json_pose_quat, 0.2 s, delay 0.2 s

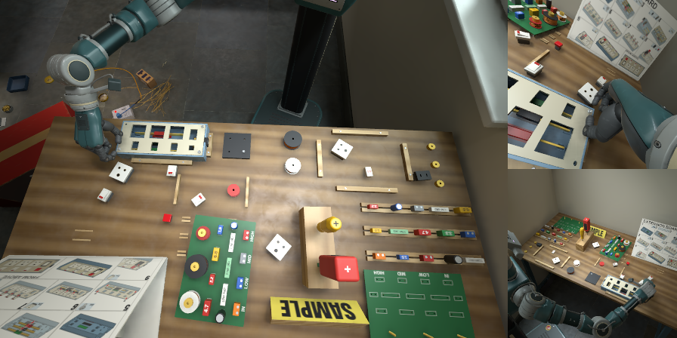R 679 -364 46, 1 15 -99, 95 30 5, 13, tips 17 26 107, 18 64 108, 6 44 74, -10 40 66, -22 39 59. Base. Camera 776 104 667, -30 -12 -95, -39 92 1
{"arm": {"position": [0.679, -0.364, 0.046], "rotation": [0.038, -0.590, -0.804, -0.062], "gripper": 0.013, "thumb": [0.017, 0.026, 0.107], "index": [0.018, 0.064, 0.108], "middle": [0.006, 0.044, 0.074], "ring": [-0.010, 0.040, 0.066], "little": [-0.022, 0.039, 0.059]}, "base": [0.000, 0.000, 0.000]}

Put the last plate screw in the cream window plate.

{"arm": {"position": [0.653, -0.306, 0.059], "rotation": [0.027, -0.540, -0.839, -0.059], "gripper": 0.011, "thumb": [0.017, 0.028, 0.105], "index": [0.018, 0.063, 0.107], "middle": [0.006, 0.044, 0.073], "ring": [-0.010, 0.040, 0.065], "little": [-0.021, 0.040, 0.059]}}
